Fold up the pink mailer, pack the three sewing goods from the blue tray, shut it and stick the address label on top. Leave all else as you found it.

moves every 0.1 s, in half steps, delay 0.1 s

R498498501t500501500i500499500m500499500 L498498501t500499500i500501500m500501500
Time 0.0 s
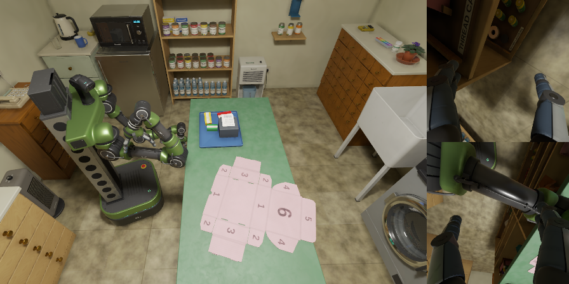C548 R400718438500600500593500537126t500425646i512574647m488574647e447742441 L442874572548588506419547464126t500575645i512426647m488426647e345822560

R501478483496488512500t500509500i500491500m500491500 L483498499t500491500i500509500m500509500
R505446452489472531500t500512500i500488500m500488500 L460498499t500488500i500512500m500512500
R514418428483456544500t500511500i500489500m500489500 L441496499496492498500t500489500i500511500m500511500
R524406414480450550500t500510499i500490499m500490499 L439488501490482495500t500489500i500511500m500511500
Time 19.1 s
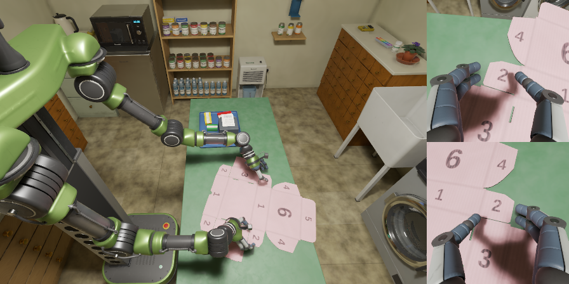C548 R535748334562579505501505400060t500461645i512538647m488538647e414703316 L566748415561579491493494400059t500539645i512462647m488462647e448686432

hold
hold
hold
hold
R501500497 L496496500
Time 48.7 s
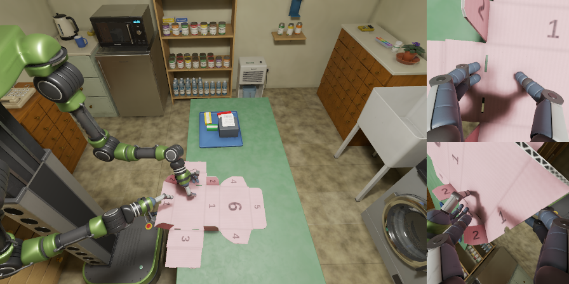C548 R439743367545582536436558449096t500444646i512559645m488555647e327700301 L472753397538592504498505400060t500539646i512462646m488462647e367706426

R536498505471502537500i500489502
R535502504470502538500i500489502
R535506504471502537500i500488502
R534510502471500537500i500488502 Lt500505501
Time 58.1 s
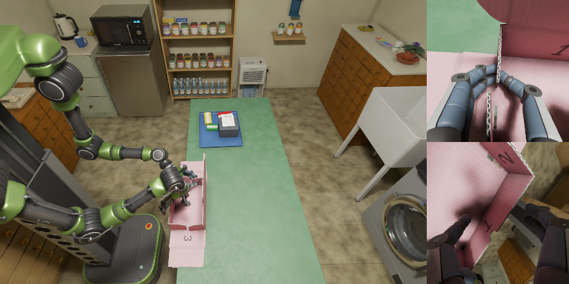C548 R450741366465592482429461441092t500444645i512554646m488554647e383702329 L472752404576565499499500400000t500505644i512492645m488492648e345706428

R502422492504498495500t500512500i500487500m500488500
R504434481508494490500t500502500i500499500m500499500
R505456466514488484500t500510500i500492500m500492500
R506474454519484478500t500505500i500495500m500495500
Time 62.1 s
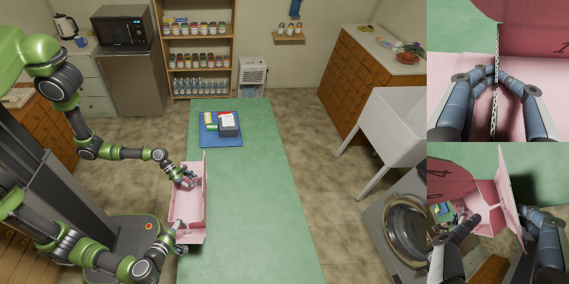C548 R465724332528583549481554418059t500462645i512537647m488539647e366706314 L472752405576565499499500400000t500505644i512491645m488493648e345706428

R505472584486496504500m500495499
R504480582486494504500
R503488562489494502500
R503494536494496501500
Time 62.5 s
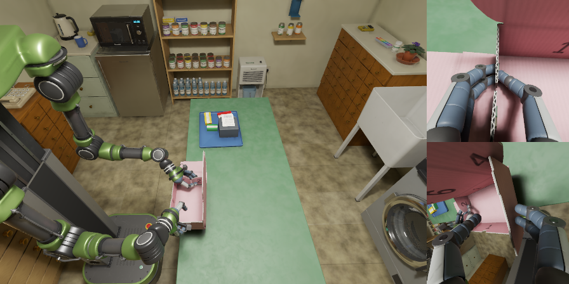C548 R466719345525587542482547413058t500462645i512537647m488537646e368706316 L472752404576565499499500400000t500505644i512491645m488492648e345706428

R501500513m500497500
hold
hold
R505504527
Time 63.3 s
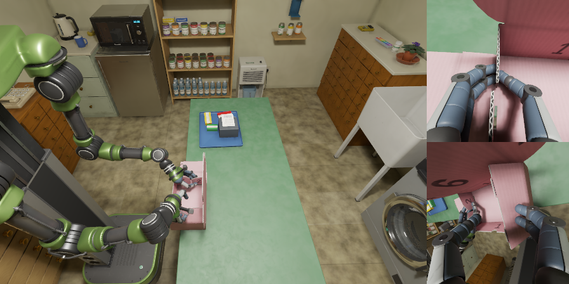C548 R466721358524588540483545412059t500462645i512537647m488539646e369706317 L472752404576565499499500400000t500505644i512491645m488492648e345706428

R504560559
R502572544
R502576529
R502558515m500498501
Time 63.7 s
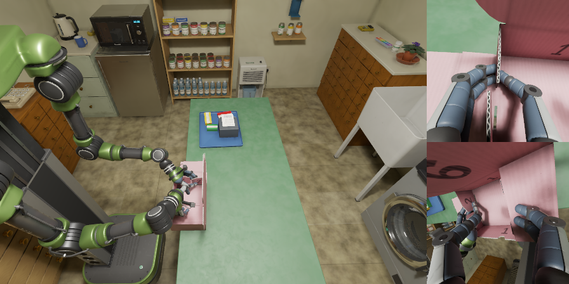C548 R466732366523588540483545412056t500462645i512537647m488534646e367706318 L472752404576565499499500400000t500505644i512492645m488492648e345706428

R504528500502500499500m500500501
R510486463507496489500m500501501
R517456426514492477500m500502500
R524440402516488469500m500503500
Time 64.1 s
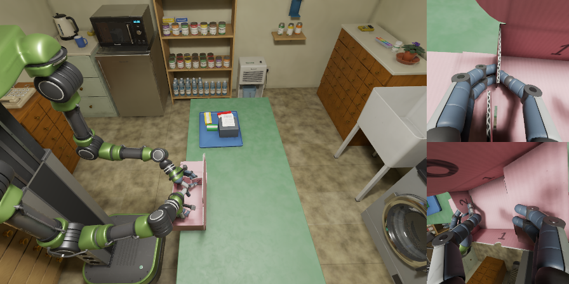C548 R467732362527586544488549413055t500462645i512537647m488533647e365706317 L472752404576565499499500400000t500505644i512492645m488492648e345706428

R526442394516490469500m500504500
R528460390515494472500m500505500
R530480387515502479500m500505500
R535496379515506483500
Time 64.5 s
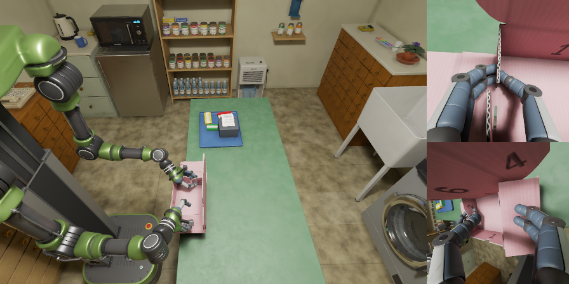C548 R472724344539575553500558418057t500462645i512537647m488537647e367706315 L472752404576565499499500400000t500505644i512492645m488492648e345706428

R537504375515510486500
R535508379513510487500m500499500
R531512391513510487500m500499500
R522522415512508490500
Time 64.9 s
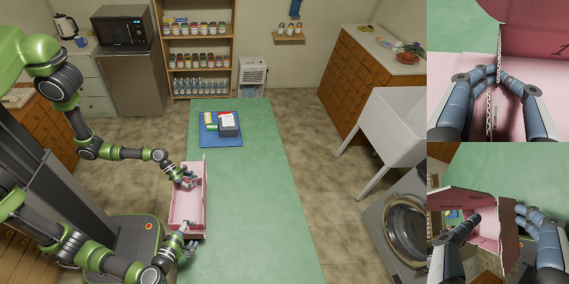C548 R478725323548566557501565424058t500462645i512537647m488538647e372705311 L472752404576565500499500400000t500505644i512492645m488492648e345706428

R517538440512506493500
R509566461513506494500
R506588475516506495500
R503574486
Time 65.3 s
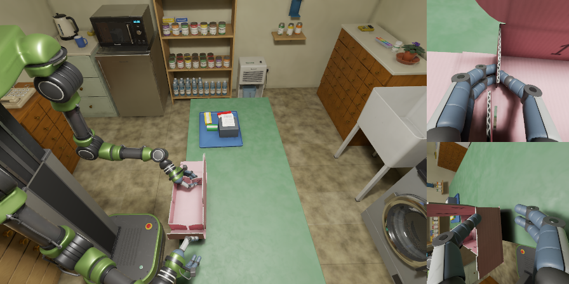C548 R480734314553559561501571430058t500462645i512537647m488538647e375705308 L472752404576565500499500400000t500505644i512492645m488492648e345706428

R501542494506504499500
hold
hold
hold
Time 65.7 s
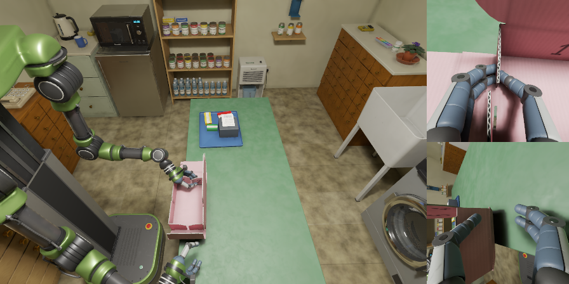C548 R479739313554557562501573432058t500462645i512537647m488538647e375705307 L472752404576565500499500400000t500505644i512492645m488492648e345706428

hold
hold
R504500502
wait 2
R503496536499502498500t500508500i500492500m500492500
R502492567496502498500t500503500i500498500m500498500
R499488593495504496500t500513498i500490499m500490499
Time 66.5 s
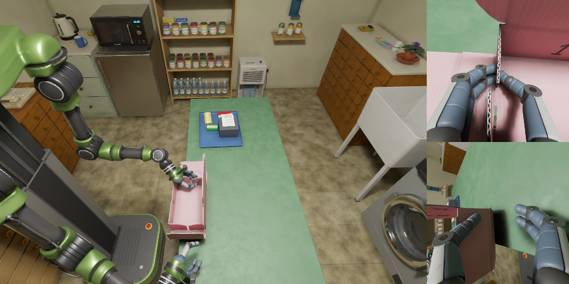C548 R480738318555557561500573431050t500466645i512533647m488534647e373705309 L472752404576565500499500400000t500505644i512492645m488492648e345706428

R499486600494506494500t500505500i500495500m500495500
R499490600492508491500i500495500m500495500
R501498599491510489500t500499501i500500501m500499500
R500508590484512486500t500510497i500492498m500491498
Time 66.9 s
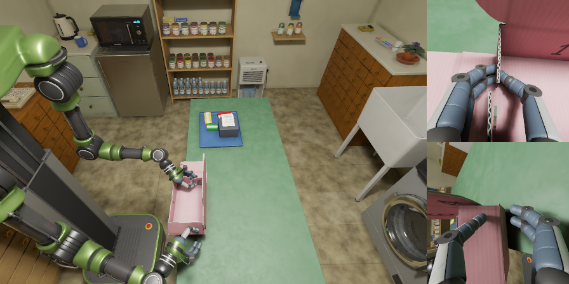C548 R479736332559557556501570428040t500472645i512528646m488529647e364706315 L472752404576565500499500400000t500505644i512492645m488492648e345706428

R500516578477512486500t500520494i500484496m500484496
R498522558467512485500t500521493i500483495m500483496
R498524539461510487500t500493503i500504502m500504502
R499526524457508487500t500483506i500510503m500510503
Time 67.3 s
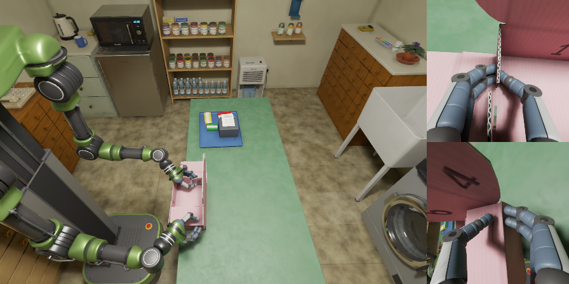C548 R479738344568559543500558419011t500488640i512514643m488518644e356706317 L472752404576565500499500400000t500505644i512492645m488492648e345706428

R500530523455504488500t500479506m500510503
R502530518453504489500t500486503m500507502
R504530514454504491500t500492501m500504501
R502532511452502492500t500496501m500499500
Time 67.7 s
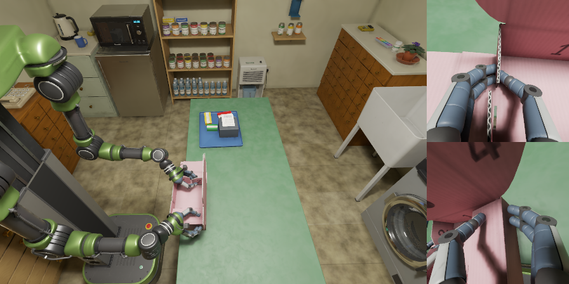C548 R479743347574563524501535406043t500467647i512525646m488529648e352706316 L472752404576565499499500400000t500505644i512492645m488492648e345706428

R502532511452502495500t500500501m500497499
R502534511450500496500t500503500
R504534510453500496500t500505499
R504524507467500497500t500504498i500499500m500497499
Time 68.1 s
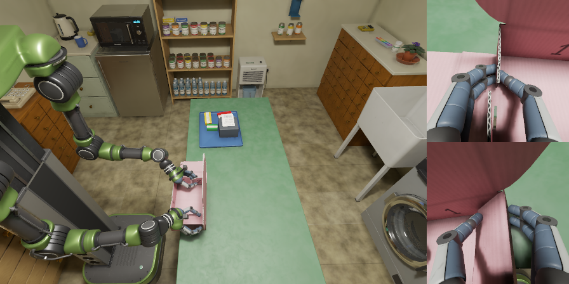C548 R479748348576564506501507400044t500466647i512526646m488527647e352706315 L472752404576565499499500400000t500505644i512492645m488492648e345706428

Rt500510497i500493498m500493498
Rt500514496i500487497m500488497
Rt500514496i500485496m500487497
R501504502499500503500i500485496m500487497
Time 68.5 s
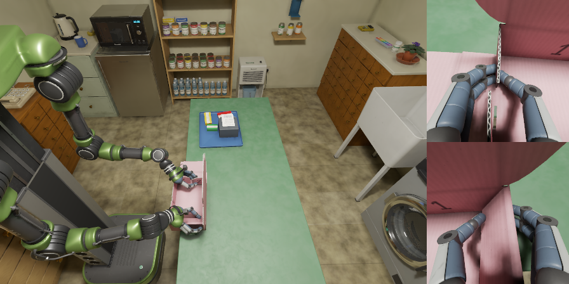C548 R479750348577563498501496400034t500474644i512525646m488525646e352706315 L472752404576565499499500400000t500505644i512492645m488492648e345706428

Rt500504499i500491498m500492498
R501504506t500499501i500494499m500495499
Rt500497501i500496499m500497499
R500504504504500502500t500503499i500487496m500490497
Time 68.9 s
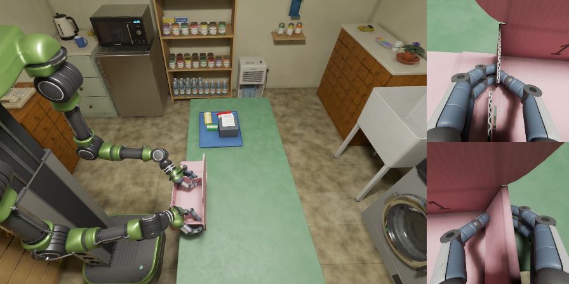C548 R479750348577564498501496400029t500477644i512524646m488523646e352706315 L472752404576565500499500400000t500505644i512492645m488492648e345706428

R501506502508500502500t500514495i500478492m500481493
R502506499513500501500t500523491i500472489m500475490
R502504499515498502500
R500502500517498501500t500517493i500473489m500475490
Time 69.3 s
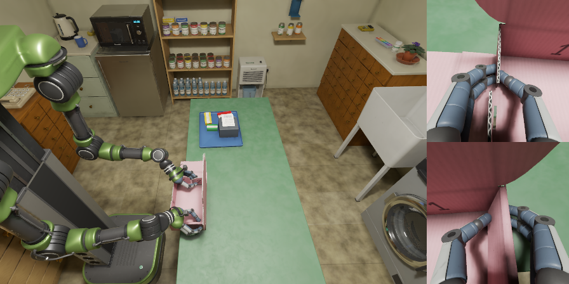C548 R479750347577564500500500400018t500485641i512519645m488519645e352706315 L472752404576565500499500400000t500505644i512492645m488492648e345706428

R500502500517500501500
R500502500517500501500t500516494
R500502500518500503500m500477491
R500502500518498503500
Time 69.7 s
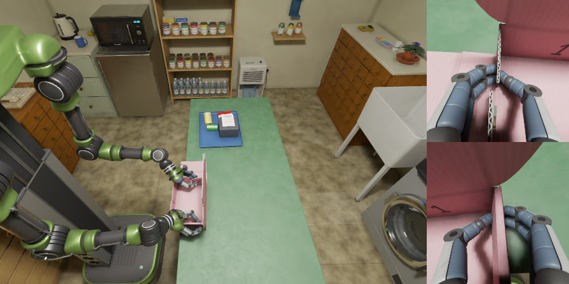C548 R479750346577563506500509400012t500486642i512515644m488516644e352706316 L472752404576565500499500400000t500505644i512492645m488492648e345706428

R500502500517498501500
R501502502517498501500t500512495i500481491
R499500503517498501500t500513494i500479490m500478490
R500500500517500501500
